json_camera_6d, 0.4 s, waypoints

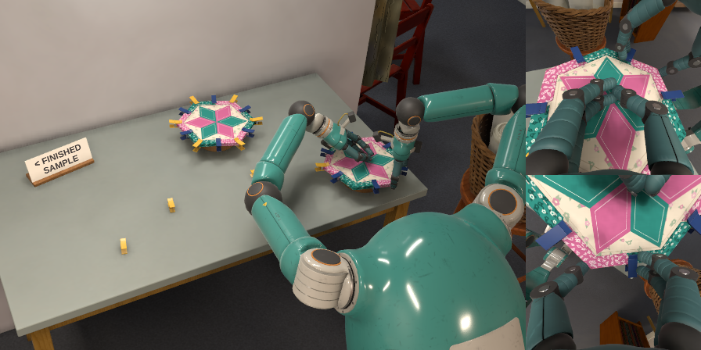R 371 -7 1984, 0 65 76, 33 -72 61, 68, tips 0 -44 146, 12 42 147, -12 41 147. L 291 -54 2020, 80 47 38, 4 59 -81, 0, tips 0 7 144, 12 -3 146, -12 -1 143. Base. Camera 2182, 5 -74 -67
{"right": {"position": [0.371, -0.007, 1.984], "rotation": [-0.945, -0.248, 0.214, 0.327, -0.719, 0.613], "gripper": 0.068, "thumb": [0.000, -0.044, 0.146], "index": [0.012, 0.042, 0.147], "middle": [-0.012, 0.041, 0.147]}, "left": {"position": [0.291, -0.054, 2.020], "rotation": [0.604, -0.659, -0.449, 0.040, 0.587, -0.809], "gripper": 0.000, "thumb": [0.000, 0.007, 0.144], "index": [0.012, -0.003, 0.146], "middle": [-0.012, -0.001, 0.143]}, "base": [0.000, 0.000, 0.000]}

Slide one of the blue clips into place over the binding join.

{"right": {"position": [0.370, -0.007, 1.985], "rotation": [-0.945, -0.247, 0.216, 0.328, -0.716, 0.616], "gripper": 0.066, "thumb": [0.000, -0.043, 0.145], "index": [0.012, 0.042, 0.147], "middle": [-0.012, 0.043, 0.147]}, "left": {"position": [0.288, -0.041, 2.029], "rotation": [0.629, -0.651, -0.425, 0.043, 0.575, -0.817], "gripper": 0.000, "thumb": [0.000, 0.005, 0.144], "index": [0.012, -0.003, 0.146], "middle": [-0.012, -0.005, 0.146]}, "base": [0.001, 0.000, 0.000]}
